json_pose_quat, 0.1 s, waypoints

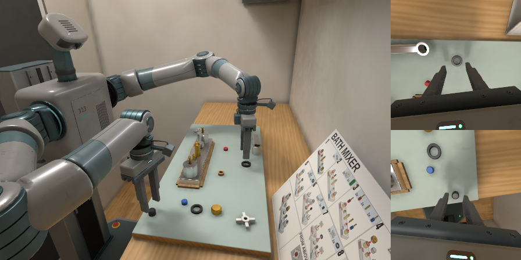R 422 -207 71, 0 0 -100, -26 -97 0, 41. L 679 120 83, -1 1 -100, 21 -98 -1, 55. Base. Camera 713 -699 556, -25 87 -42, 97 25 -5
{"right": {"position": [0.422, -0.207, 0.071], "rotation": [0.001, -0.992, 0.130, -0.001], "gripper": 0.041}, "left": {"position": [0.679, 0.120, 0.083], "rotation": [0.003, -0.994, -0.105, 0.003], "gripper": 0.055}, "base": [0.000, 0.000, 0.000]}

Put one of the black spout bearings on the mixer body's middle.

{"right": {"position": [0.423, -0.206, 0.068], "rotation": [-0.001, -0.991, 0.130, 0.002]}, "left": {"position": [0.684, 0.118, 0.067], "rotation": [-0.001, -0.992, -0.126, 0.001]}}
